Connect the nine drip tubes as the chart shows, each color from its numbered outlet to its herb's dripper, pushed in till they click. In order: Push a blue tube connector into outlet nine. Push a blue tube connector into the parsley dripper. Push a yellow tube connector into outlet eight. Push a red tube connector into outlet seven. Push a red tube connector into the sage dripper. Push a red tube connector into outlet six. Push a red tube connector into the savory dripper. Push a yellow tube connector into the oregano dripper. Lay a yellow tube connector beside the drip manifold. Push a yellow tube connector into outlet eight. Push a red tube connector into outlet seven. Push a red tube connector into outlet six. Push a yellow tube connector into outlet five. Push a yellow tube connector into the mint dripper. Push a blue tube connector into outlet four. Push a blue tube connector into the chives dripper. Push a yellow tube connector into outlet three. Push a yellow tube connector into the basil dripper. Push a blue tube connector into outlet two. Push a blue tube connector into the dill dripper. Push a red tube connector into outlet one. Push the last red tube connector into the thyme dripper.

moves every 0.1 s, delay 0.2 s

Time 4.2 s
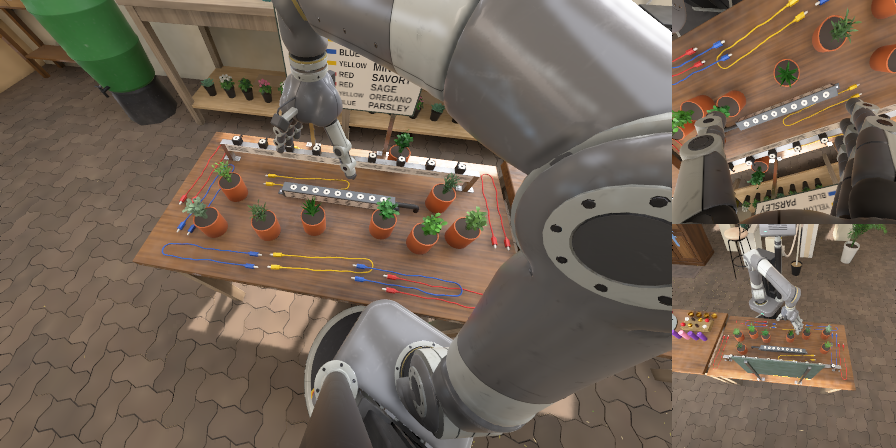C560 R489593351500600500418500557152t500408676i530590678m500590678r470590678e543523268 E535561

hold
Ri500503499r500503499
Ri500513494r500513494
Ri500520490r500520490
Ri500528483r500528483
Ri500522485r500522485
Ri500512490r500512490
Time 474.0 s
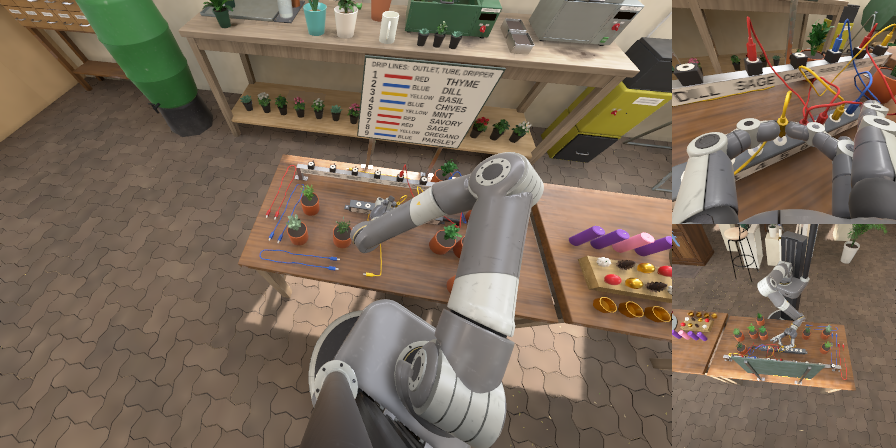C560 R565693382558538572579495439006t500483658i530607671m500512661r470593676e584588324 E535561

R500505500
R500503500
hold
R500502500500500500500t500509494i500501499m500485491r500501500
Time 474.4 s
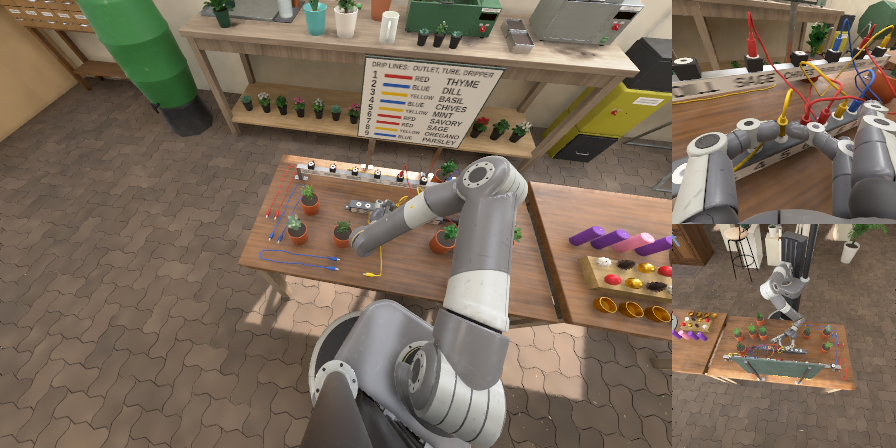C560 R565696382559534574579495439006t500483658i530607671m500512661r470593676e582592326 E535561

Rt500511493m500483490
Rt500512492m500481488r500501500
Rt500514490m500477485
R500503500t500516489m500475483
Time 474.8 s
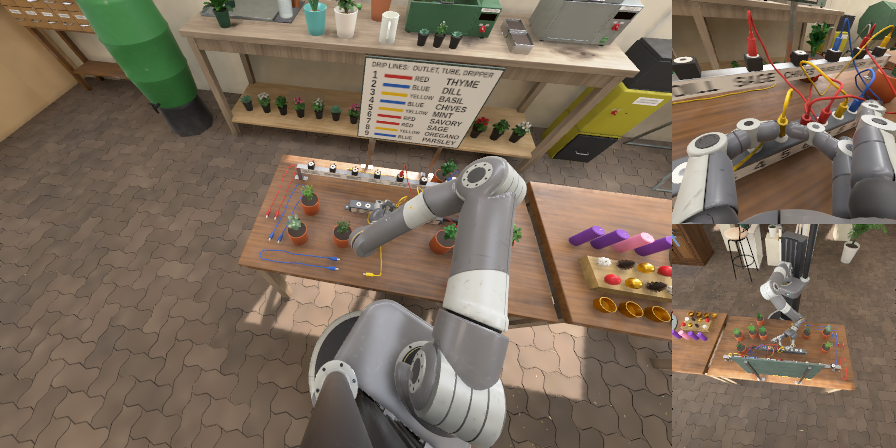C560 R565696382559533574579495439006t500483658i530605672m500512661r470594676e581593326 E535561

R500505500
R500508500
R500510500
R500511500
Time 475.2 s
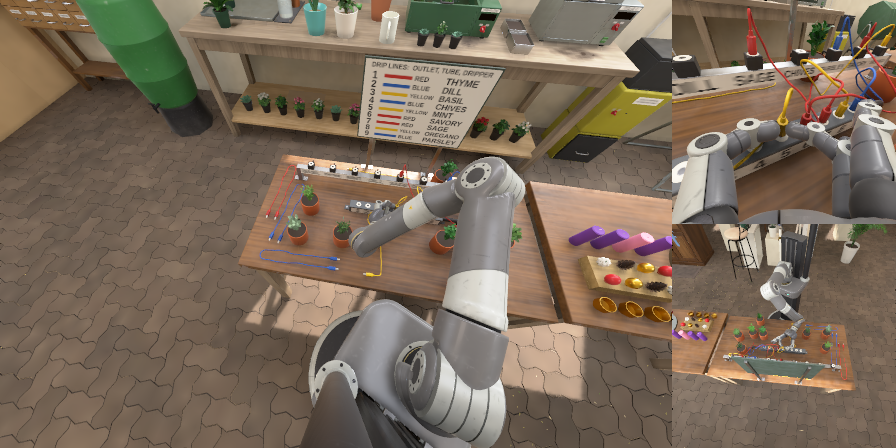C560 R565697383559533574579495439006t500483658i530603674m500512661r470595676e581594327 E535561

R501510499
R500508499e502507501
Re503505500
R500501499
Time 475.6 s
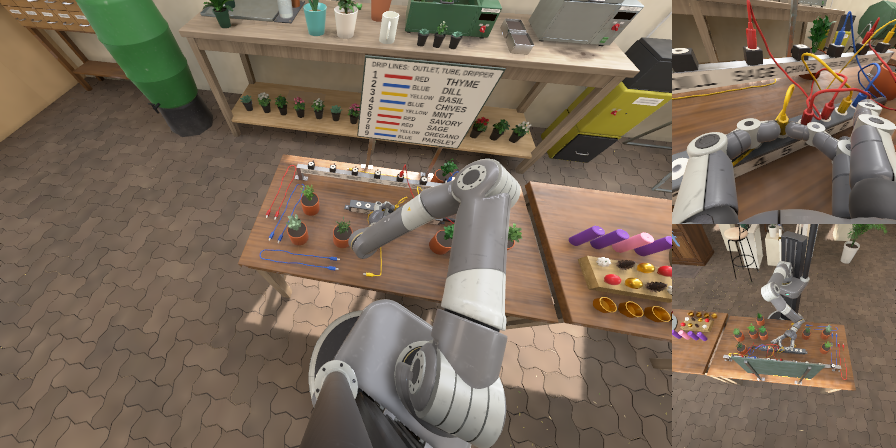C560 R565700383559533574579496439006t500483658i530603674m500512662r470595676e581596327 E535561

R500499499
R500498499
hold
hold
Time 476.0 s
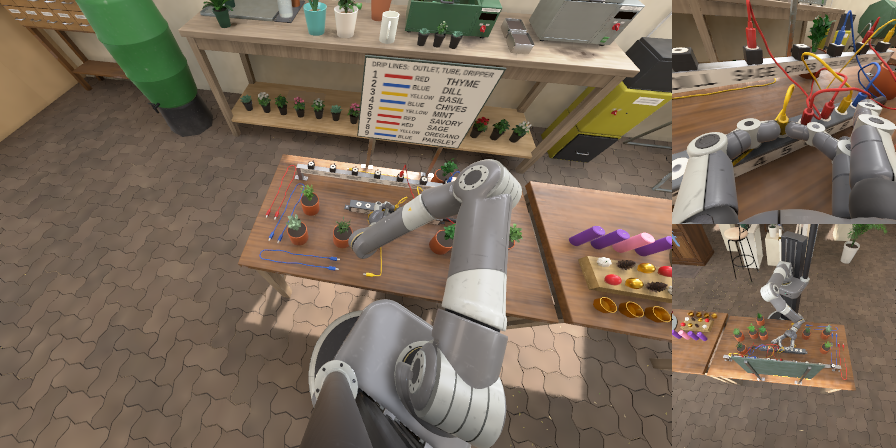C561 R565699382559534574579496439006t500483658i530603674m500512662r470595676e581596327 E535561

Rt500508495i500503498m500486492
Rt500499500i500501500m500499500
Rt500498500m500501500
Rt500497500m500503500
Rt500496500m500505500
Rt500492500i500506496m500510499r500509496
Rt500494500i500513491m500510499r500517491
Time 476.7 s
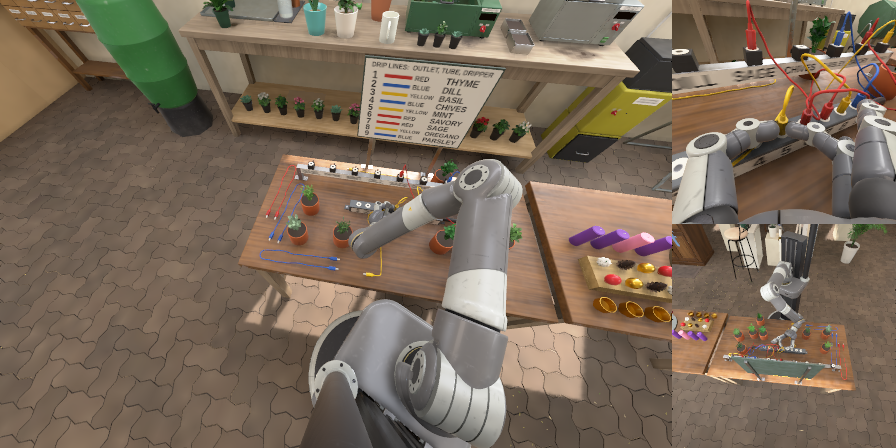C560 R565699382559534574579495439009t500481658i530603673m500513662r470595676e581595327 E535561

R501500500t500496500i500516488m500507499r500517490
Rt500499500m500503499r500516489
Ri500510492r500515489
hold
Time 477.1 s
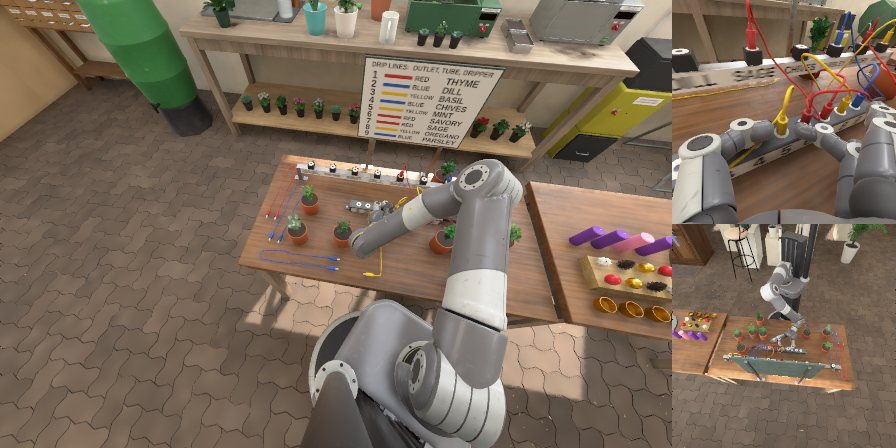C560 R565699382559534574579495439024t500475658i530614666m500522661r470608669e582595327 E535561

Ri500504496r500507494
R498500498
R496498496i500501499
R493495491
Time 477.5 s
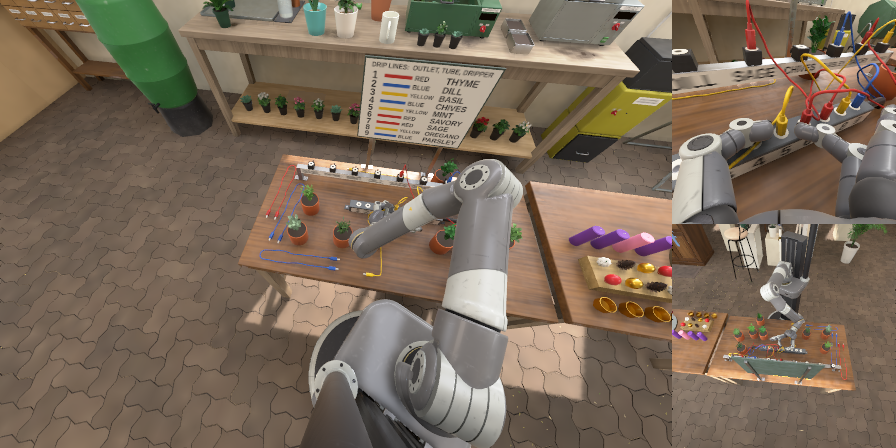C560 R565699382559534574579495439025t500475658i530623658m500523660r470623659e582595327 E535561

R489490486
R486483482498500501500
R485474481497501502500e498475494
R486470481495502504500e502471490
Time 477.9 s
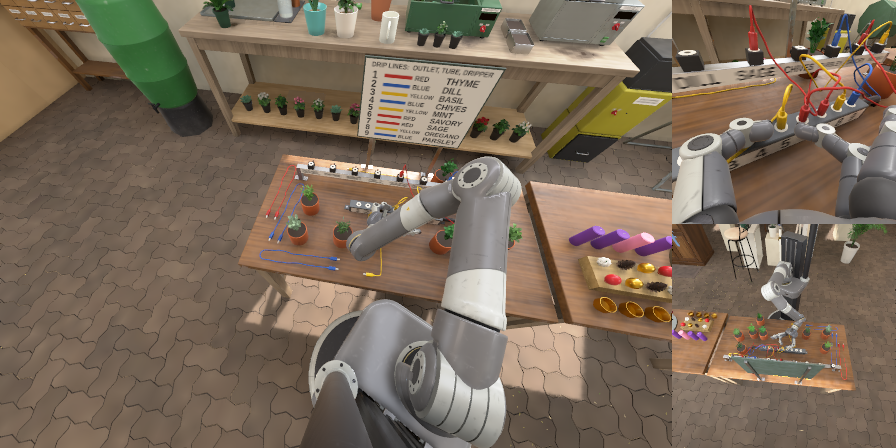C561 R562697378558534574579496439025t500475658i530625657m500523660r470624657e579593327 E535561

R488471482492504505500e506467486
R490477484490506507500e509470485
R493484486489508508500e513476485
R495489487488509509500e514482486
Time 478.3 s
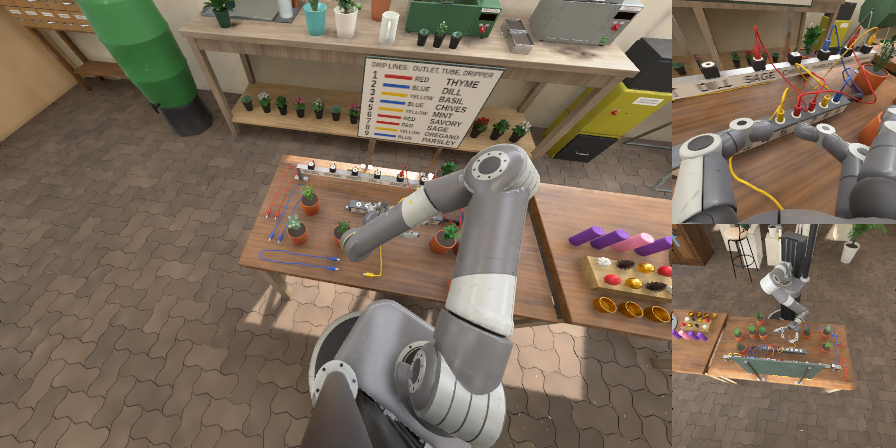C560 R555684369558545568578495437025t500475658i530624657m500523660r470624657e581578321 E535561

R495491488488509510500e515486486
R495491488488509510500e516488486
R495491488488509511500e517490486
R495491488488510511500e516492487
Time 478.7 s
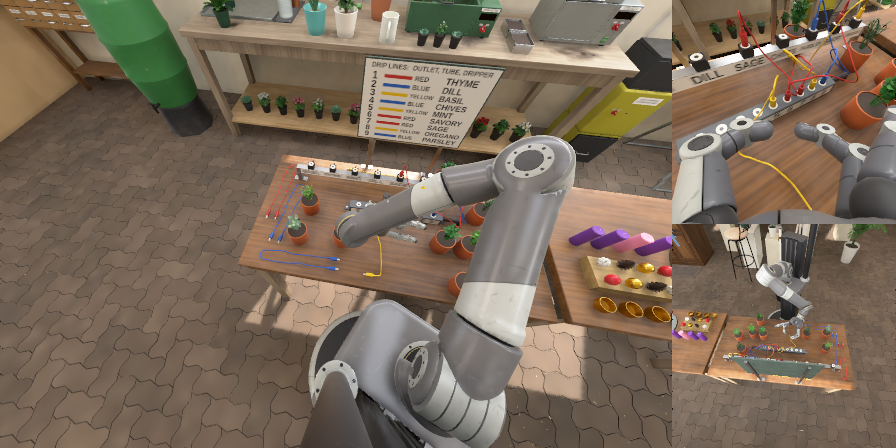C560 R553680364558561553571494430025t500475658i530624657m500523660r470624657e586572317 E535561

R495491488489510511500e517494487
R495491488489509512500e519496486
R496491488490509513500e521497485
R496492488490510513500e519499487
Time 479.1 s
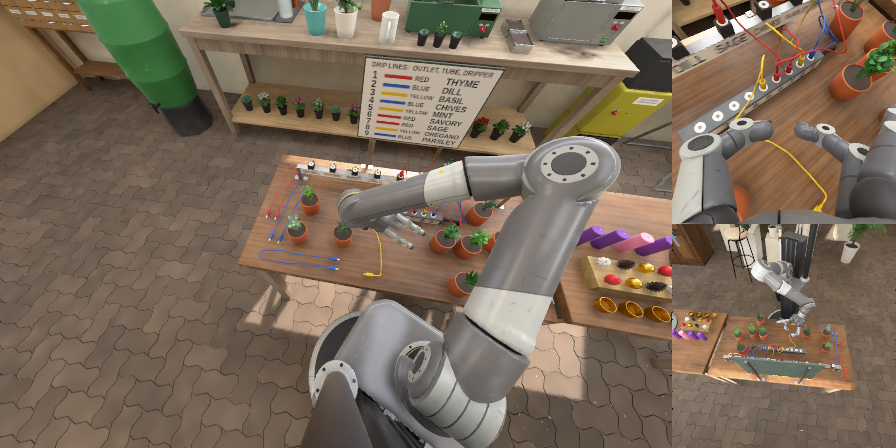C561 R550676357552579531560491421025t500475658i530624657m500523660r470624657e594568309 E535561

R496493487490510512500e518501488
R495494487491510513500e519504488
R495497486491510513500
R495502484492511513500
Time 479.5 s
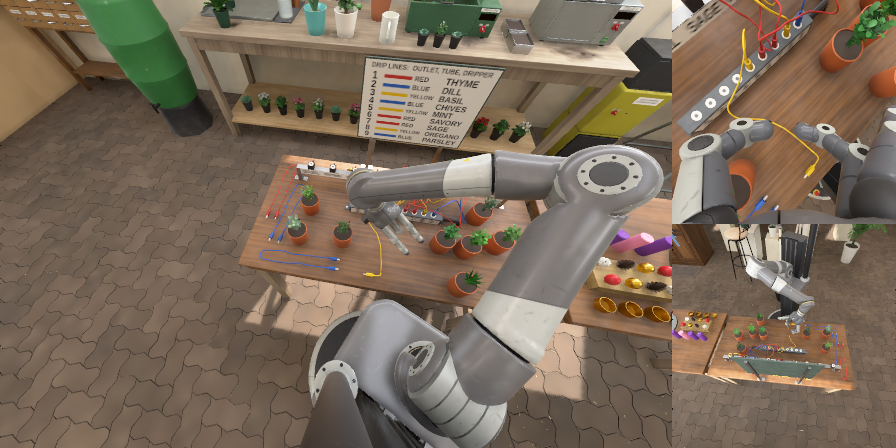C561 R548673351541590514552490415025t500475658i530624657m500523660r470624657e600567305 E535561

R494507483493511512500
R494509481493511512500e520515491
R495510480493512512500e523518490
R495511480494512513500
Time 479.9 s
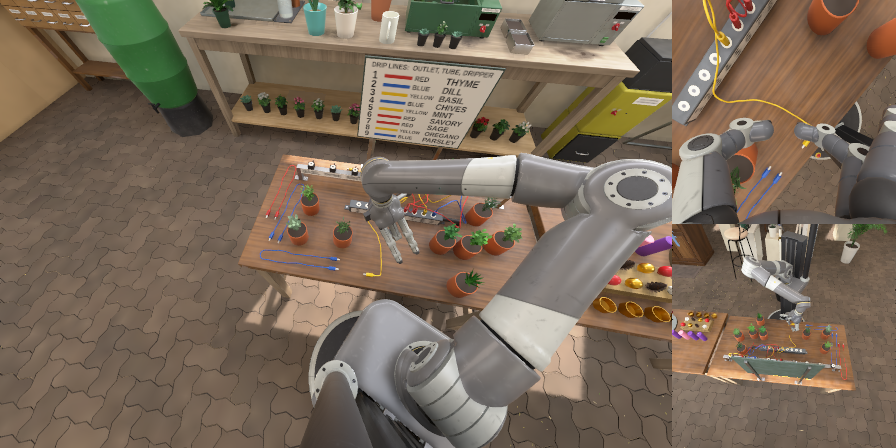C560 R545674344524597498539489409025t500475658i530624657m500523660r470624657e608570300 E535561

R494511481495512513500
R494511480495512513500
R494511480496512513500e525523481
R494511480496511513500e527526478
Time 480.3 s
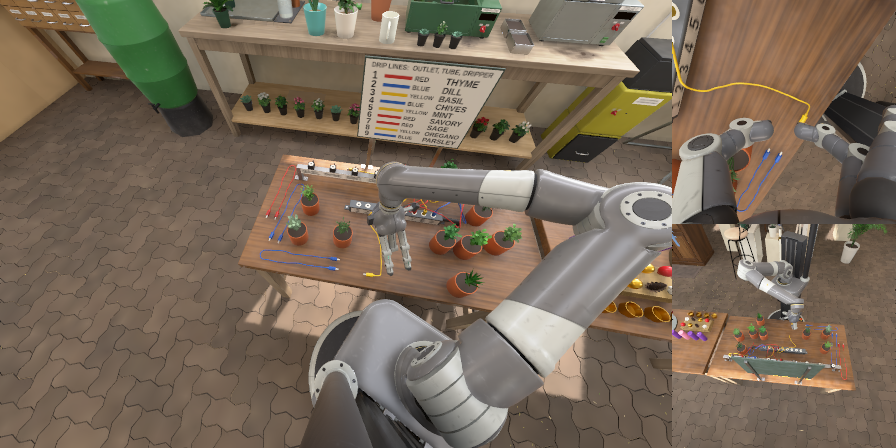C560 R542678335505599487525486404025t500475658i530624657m500523660r470624657e618578295 E535561

R494511479497511513500e527528475
R494511479497512513500
R494512480498512514500
R495517481498512514500
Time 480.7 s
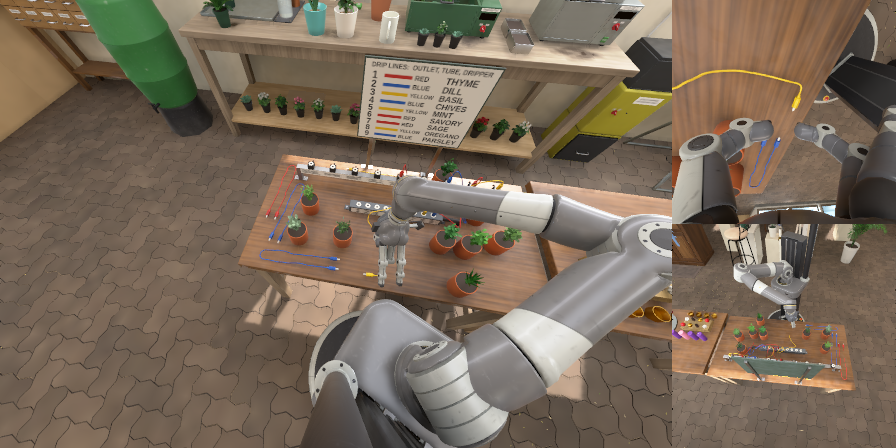C561 R538683326483597483510484402025t500475658i530624657m500523660r470624657e629588285 E535561

R496524482499511513500e522542465
R496529485499510512500e519547466
R497532488500508510500
R498529492500506507500
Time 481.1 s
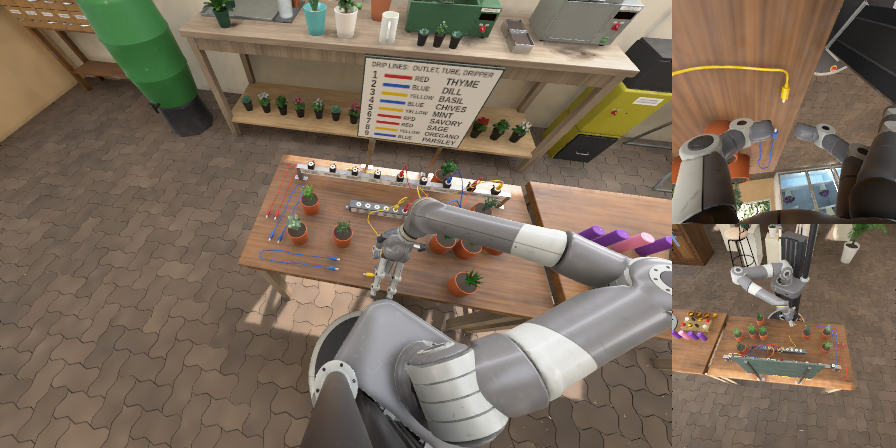C560 R536691318461591485495482402025t500475658i530624657m500523660r470624657e640603271 E535561

R499521495500504504500e503526486
R500512498500502502500e502516491
hold
R500501500
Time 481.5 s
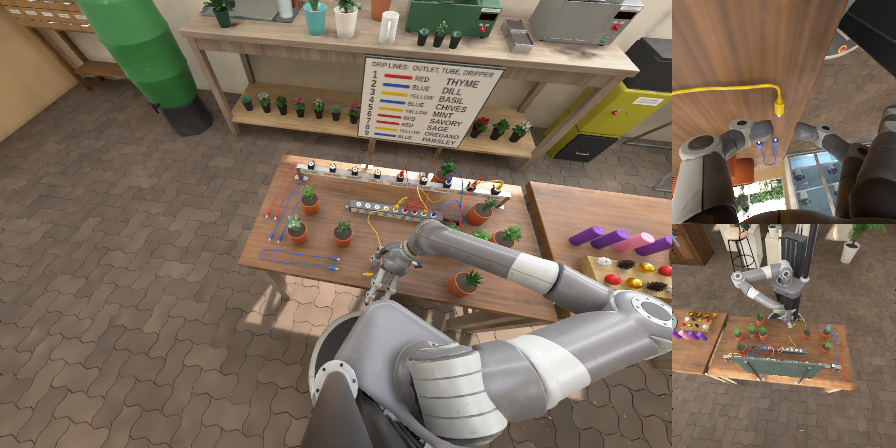C560 R534703314449585489488481403025t500475658i530624657m500523660r470624657e644618261 E535561

hold
hold
R501504500
R501509500
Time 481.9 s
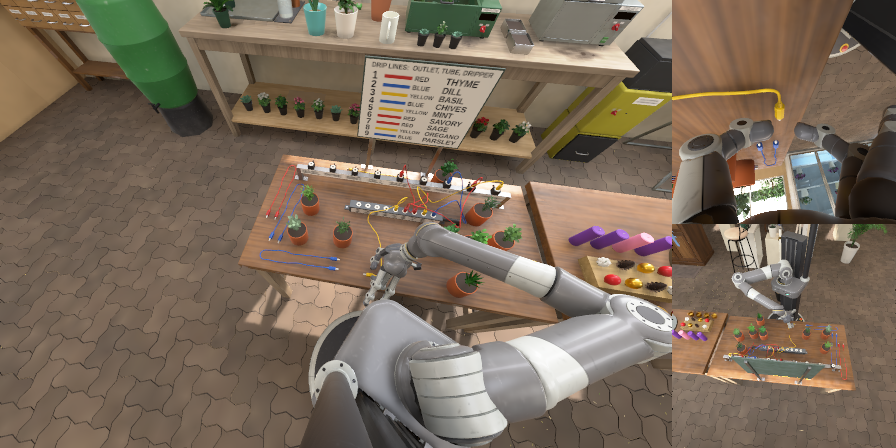C560 R534704314449585490488481403025t500475658i530624657m500523660r470624657e644620261 E535561

R500514500
R500515500
R500511500
R500506501e499508500
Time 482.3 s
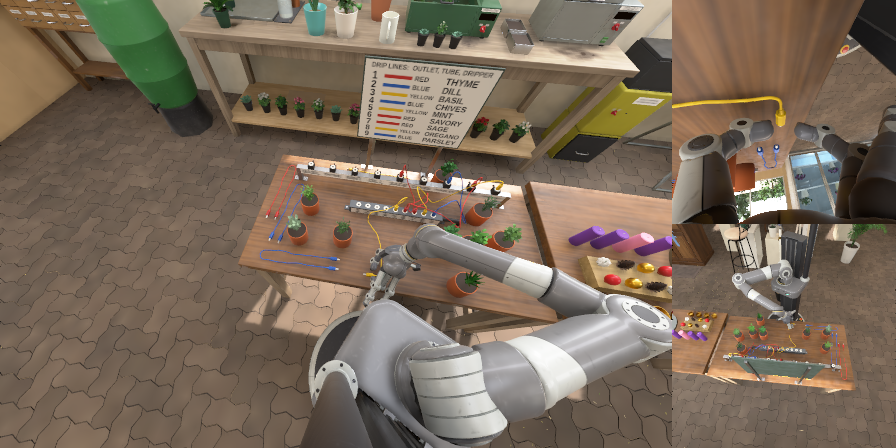C560 R534709314449585489488480403025t500475658i530624657m500523660r470624657e644623261 E535561

R500503500e499505500
hold
hold
hold
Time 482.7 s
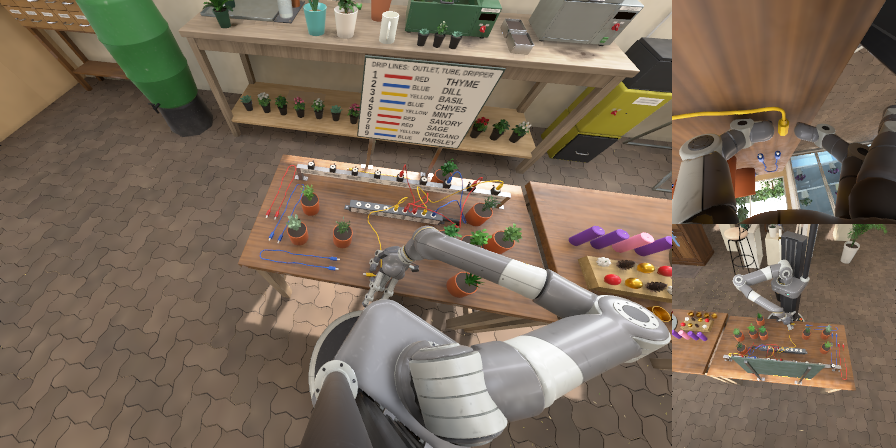C560 R534711314449585490488481403024t500476657i530624657m500523660r470624657e643625261 E535561

Rt500504501m500495500
hold
Rm500495500
Rt500503501m500495500
Rm500495500
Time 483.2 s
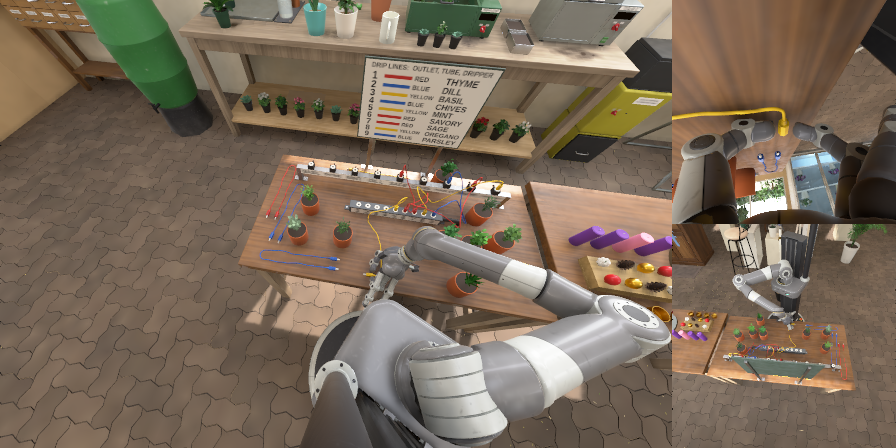C560 R534711314449585490488481403019t500478657i530624657m500520660r470624657e643625261 E535561

Rt500503501m500495500
Rt500503500m500495500
Rt500504500m500495500
Rt500499500m500499500
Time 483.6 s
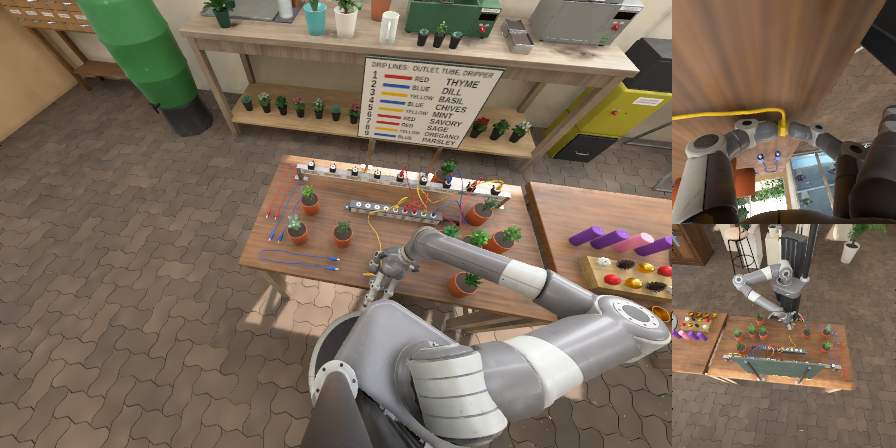C560 R534711314449585490488481403010t500481658i530624657m500514660r470624657e643625261 E535561

Rt500502498i500498502m500494496r500498502
R500500500i500495504m500493496r500496504
R500497500t500505498m500492496r500495504
R500490501500499499500i500495504m500491496r500493506
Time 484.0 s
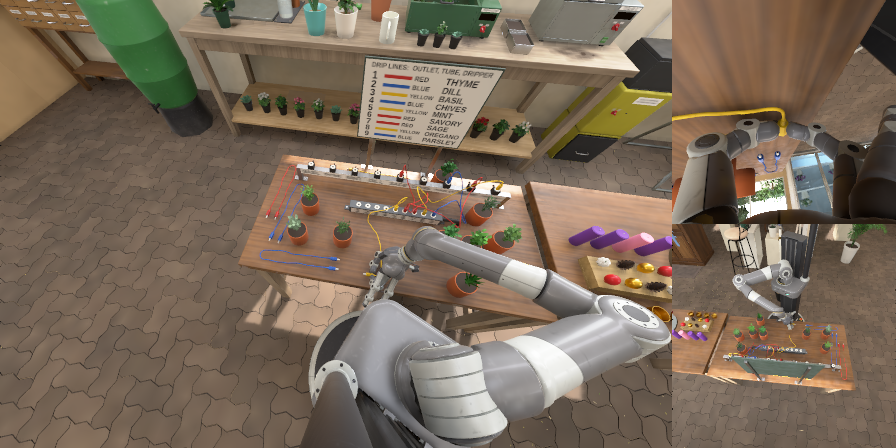C560 R534711314449585490488481403007t500482658i530624657m500513661r470624657e643625261 E535561

R500480502500498498500t500506497i500493506r500492506
R500471505500495495500t500507497i500492506m500490495r500492506e497471517
R500463508500492492500i500492506m500489494r500492506e491462527
R500459511501489489500t500508496m500488493r500492505e486452533
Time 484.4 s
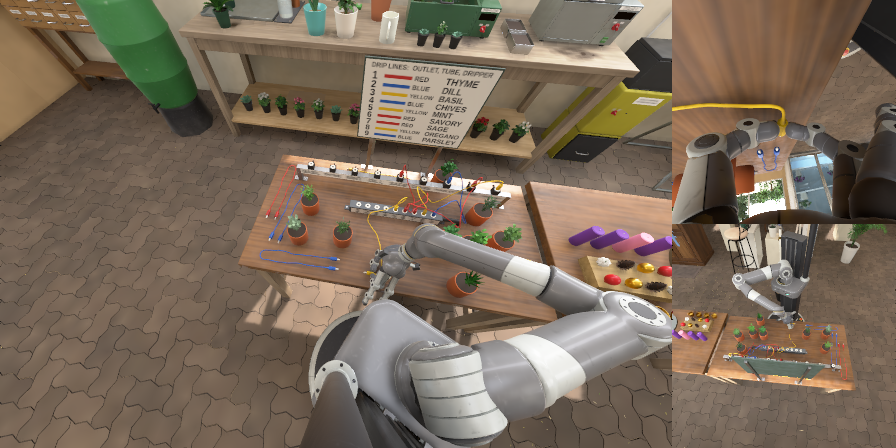C560 R535707314450586489489481402007t500482658i530618663m500512660r470617663e643620263 E535561

R501458512501488488500i500495503m500487493r500492505e480446534
R502459514501487487500t500509495m500487492r500495503e476446532
R504461517502487486500m500486492r500496502e474451528
R505463519503488486500i500497501m500485491r500498501e471454524
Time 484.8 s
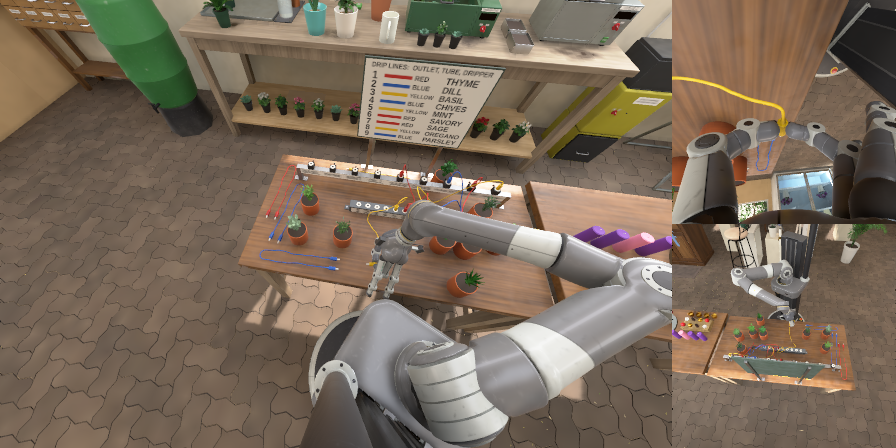C560 R536687319469594484502484401006t500482658i530609669m500512661r470606671e635594279 E535561

R507465521503489486500t500510495e470456520
R508467521503488486500t500510494i500498501m500484490r500501499e470460517
R508468521504488486500t500511494m500483490e470463513
R508467521505489486500e470465509
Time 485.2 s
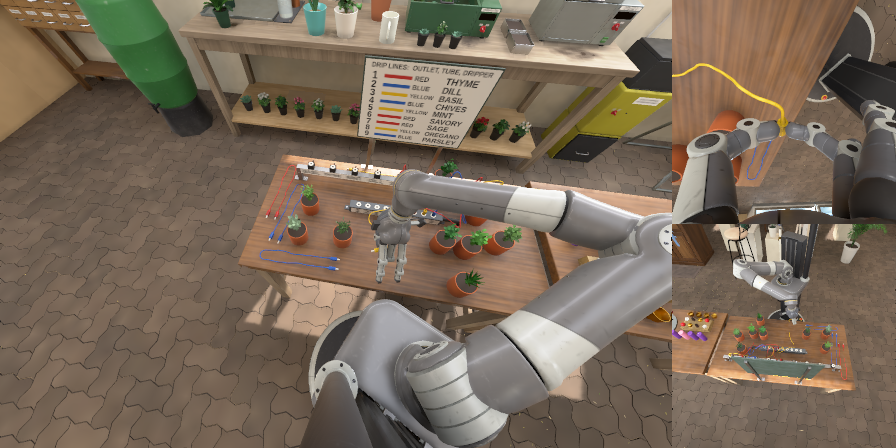C560 R538673327489598484515486402006t500482658i530605671m500512661r470603672e626579286 E535561

R508467521505489486500t500512493i500498501m500482489r500499501e471468506
R508468521506489486500m500481488e473471504
R508468521506490486500e475473501
R509468521507490486500t500513492i500498501m500480487r500497501e476475499
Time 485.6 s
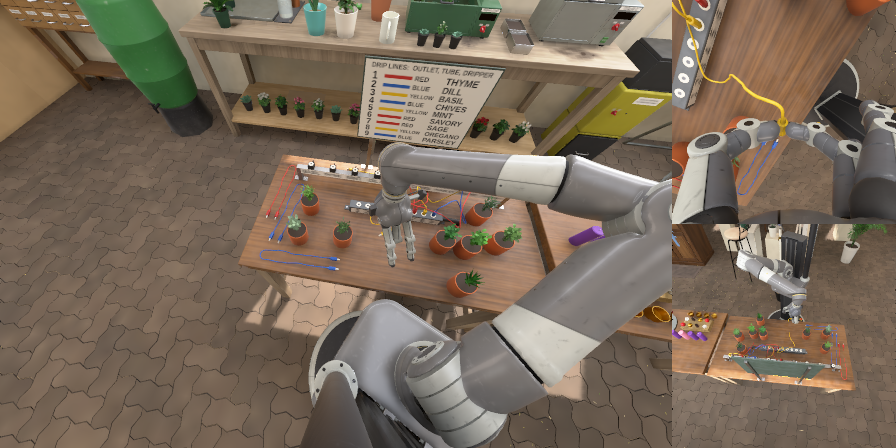C560 R542658336512599491530488405006t500483658i530604671m500512661r470604671e613564290 E535561

R509469521508490487500i500497502m500479487r500497501e479478497
R511469524508490487500t500514492i500497502m500478486r500497501e481481497
R513469529508491486500e482484499
R514470534509492486500t500515491i500497501m500477485r500498502e483488501
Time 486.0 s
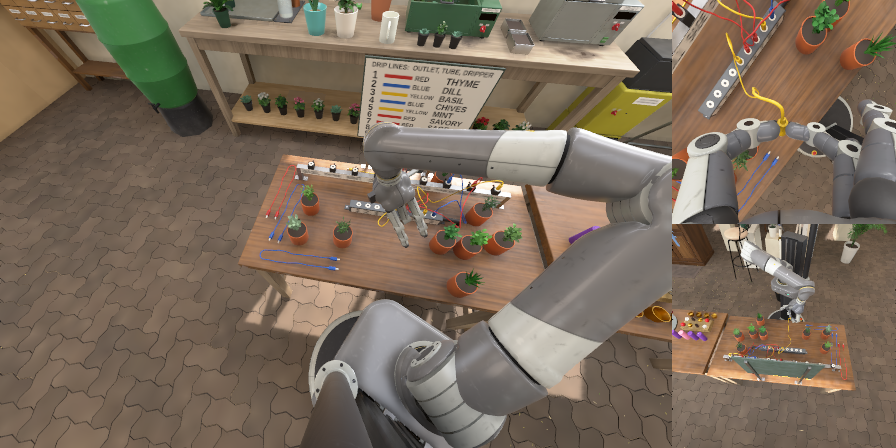C561 R547644346532595505542490410006t500483658i530602673m500512661r470601673e604553289 E535561

R515470537509493487500e486492502
R517470538510494487500t500516490i500497501m500476483r500497502e488495503
R518471538510494486500e491497504
R517472539511493486500i500498501e494500506
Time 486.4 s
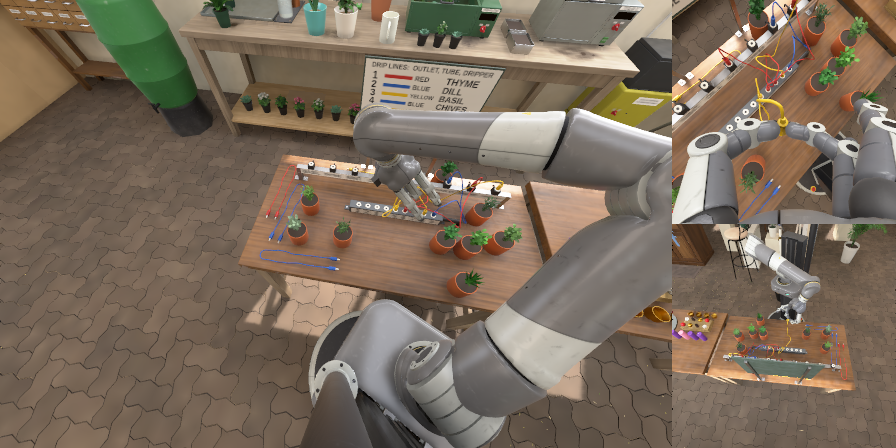C560 R553630360548585521552492415006t500483659i530598675m500512661r470599674e597548289 E535561

R517473539511493487500i500498501r500498501e498503506
R515481539510494488500e499509511
R512493540509495490500e499515518
R508509542508496492500e499522525
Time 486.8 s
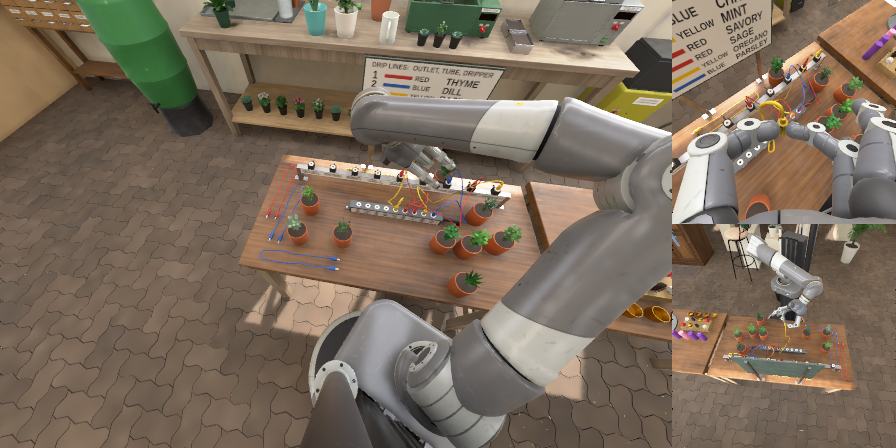C560 R561618378561570538558493419006t500483659i530596675m500512661r470597676e594548292 E535561

R504523541507497493500e496528530
R498532536506498495500e493531531
R491537528504498496500e491530529
R485539519503498497500e488527527
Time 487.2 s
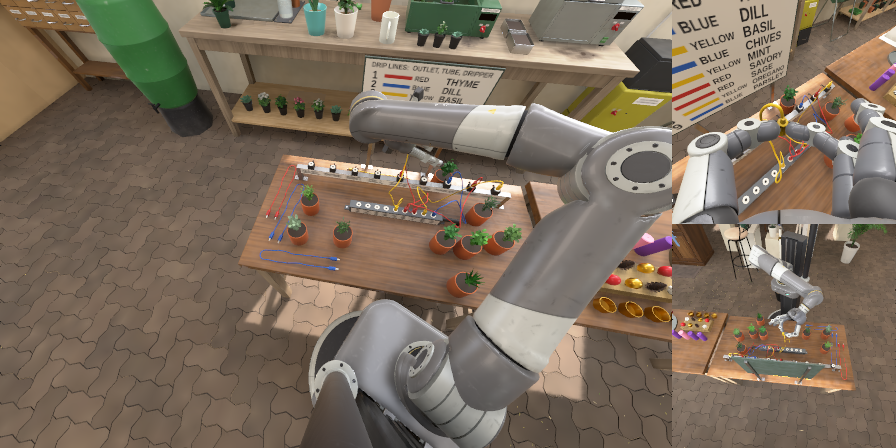C561 R565621398568556548561493421006t500483659i530596676m500512661r470596676e591560305 E535561

R480541510503498498500e485524524
R476542506e483522521
R474542504501498499500e480523521
R472537507t500514491i500498501m500478485r500499500e477523521
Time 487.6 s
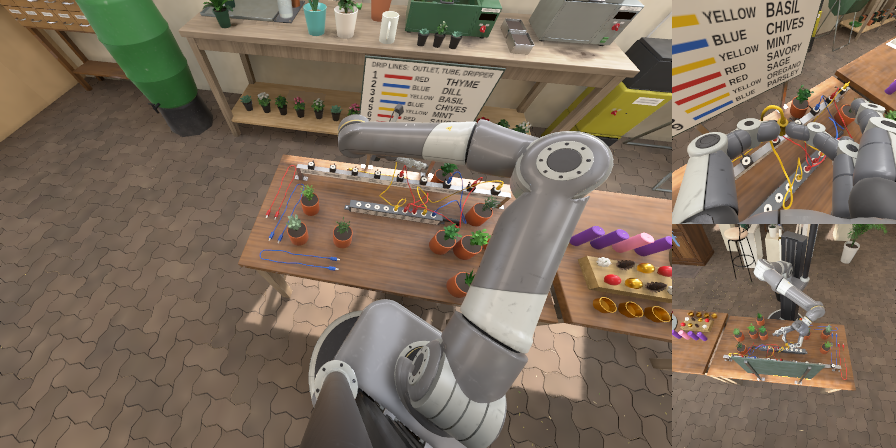C560 R558638406569551551562494422006t500483659i530596676m500512661r470596676e584571316 E535561

R469530511501499500500m500478486r500498500e473523520
R465522515501499500500t500511493i500498501m500482489e469523519
R462516519501499499500t500513492m500480487e466524517
R462514520t500514491m500478485e464524515
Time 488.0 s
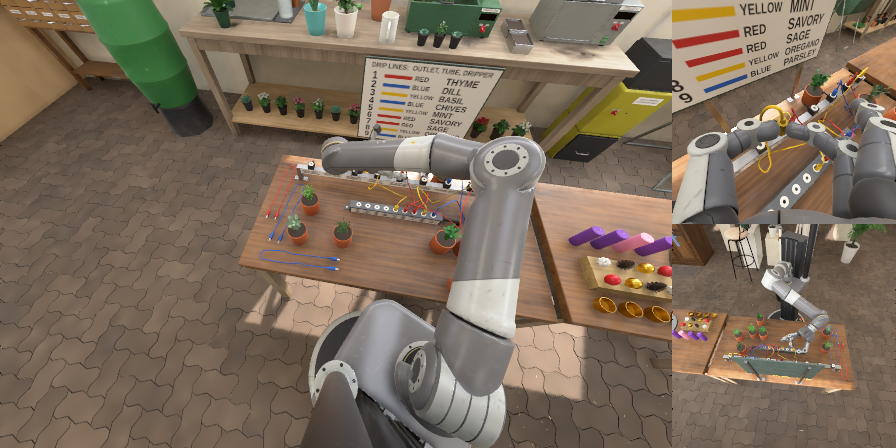C560 R547651409569550553563494423006t500483659i530595676m500512661r470594677e576579323 E535561

R464516520501499500500t500516489i500501500m500476483r500501500e466525513
R468521517e469527511
R474528514501498500500e476528508
R481531510501497500500e483526506
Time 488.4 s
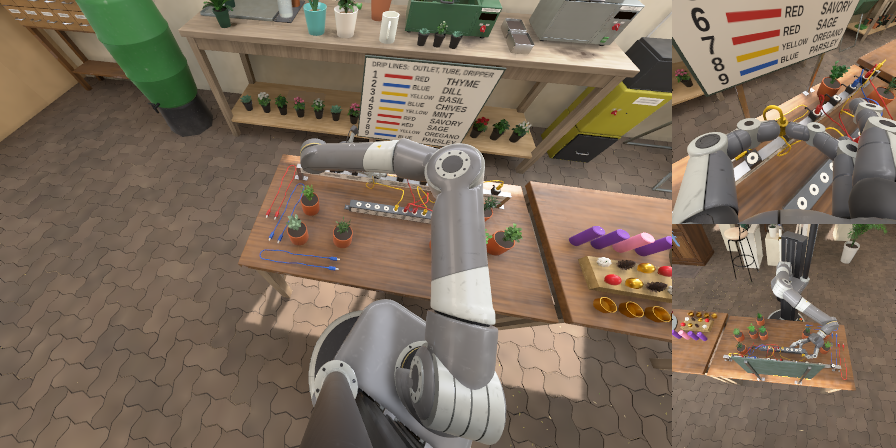C561 R531658418570548553563494423006t500483659i530594677m500512661r470594676e560589330 E535561

R489529506e489521504
R494523503501498501500e496515502
R498515501
R500508500t500514490i500499500m500478485
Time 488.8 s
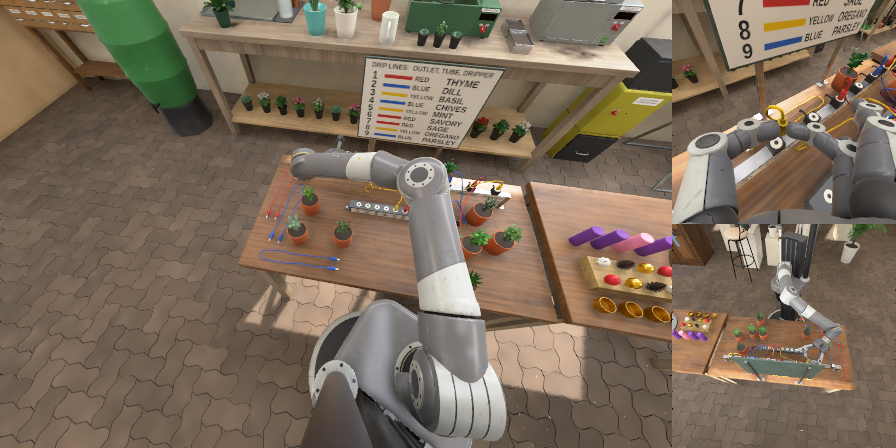C560 R521672423569548555565494424006t500483659i530595676m500512661r470594676e550603333 E535561

Rt500511493i500497501m500483489r500497501
Rt500508495i500496501m500488493
Ri500499500r500498501
Ri500501500r500501500
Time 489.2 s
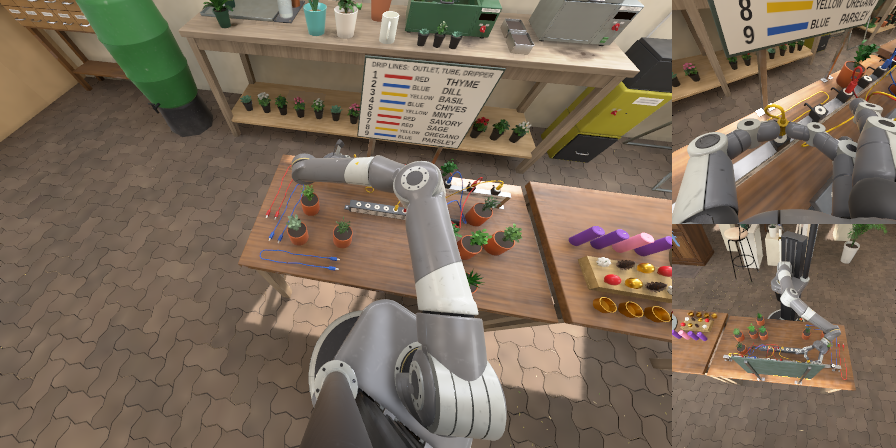C561 R521675423568548556565495425006t500483659i530594677m500512661r470594677e550604334 E535561

R500501500i500502499
R500503500501500499500
R501505500502500497500
R501507501502500497500
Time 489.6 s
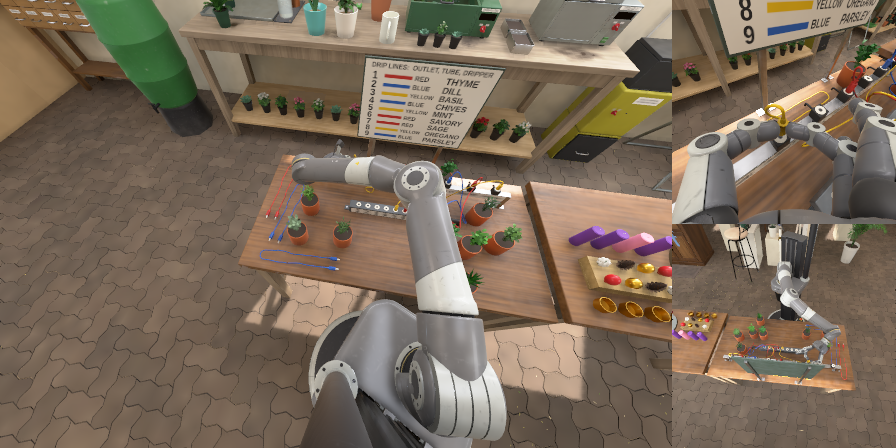C560 R521675423568547556566495425006t500483658i530593677m500512661r470593677e549604334 E535561

R500507501502500498500
R500505500
R500503499
hold
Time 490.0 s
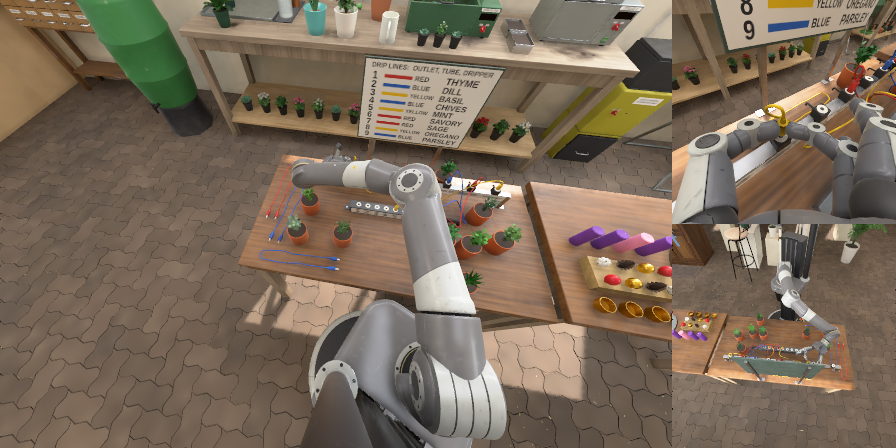C561 R521678423569544557565495425006t500483658i530593677m500512661r470594677e547606334 E535561

Ri500501500m500487492r500501499
Rt500510494m500484491
Rt500511493m500482489
R501502500t500514491m500479486
R501504500t500515490m500477484
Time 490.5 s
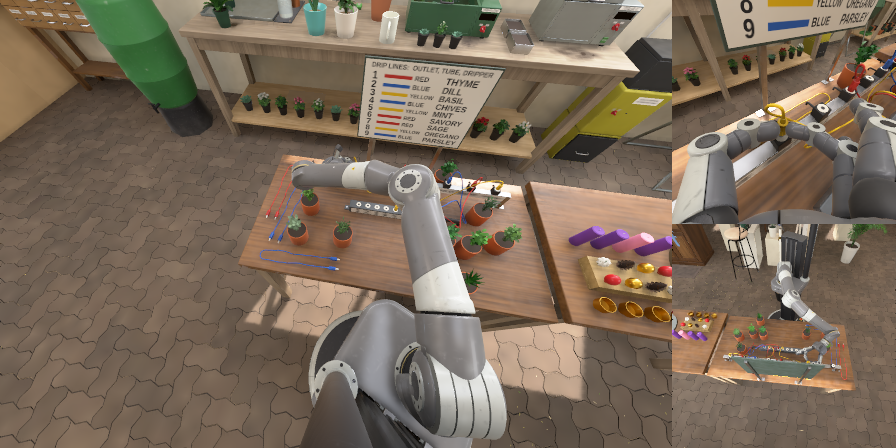C560 R521678423570543558565495425006t500483658i530594676m500512661r470594676e547606334 E535561

R500506500t500516490m500476483
R500509499
R501510499
R501511499
